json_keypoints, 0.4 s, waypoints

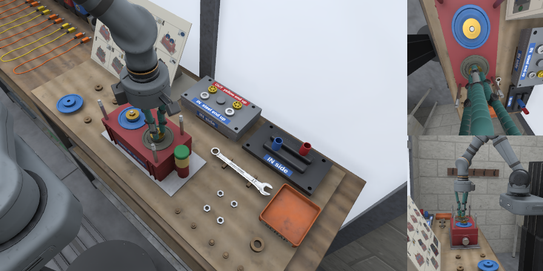R 405 -3 994, 1 0 -100, 80 60 1, 16. Base. Camera 155 -365 1560, 46 37 -81, 65 -76 2
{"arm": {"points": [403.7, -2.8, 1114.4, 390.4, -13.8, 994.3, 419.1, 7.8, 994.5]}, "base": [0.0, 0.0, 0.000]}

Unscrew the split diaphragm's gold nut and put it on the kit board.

{"arm": {"points": [403.7, -2.7, 1116.5, 380.6, -3.3, 996.3, 428.4, -2.5, 996.7]}, "base": [0.1, 0.0, 0.000]}
